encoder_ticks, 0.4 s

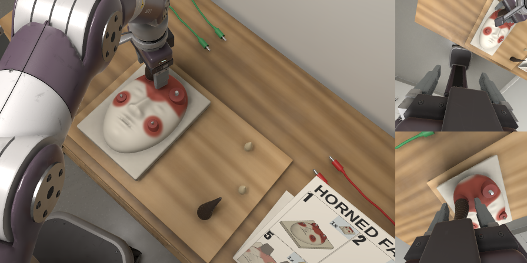R joints -8 63 14 65 0 37 41, 552 -117 101, 0 0 -100, -55 -84 0, 62. L joints -28 8 8 117 0 47 28, 349 39 364, 0 0 -100, 0 -100 0, 94. Torso joints 883. Base. Camera 194 -343 857, 34 10 -94, 42 -91 6
1955,2762,2212,2793,2052,2472,2517,62,1734,2144,2134,3375,2048,2587,2363,94,883,0,0,2048

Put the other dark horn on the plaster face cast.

1960,2700,2224,2845,2052,2470,2443,62,1733,2143,2135,3376,2047,2587,2363,94,883,0,0,2048
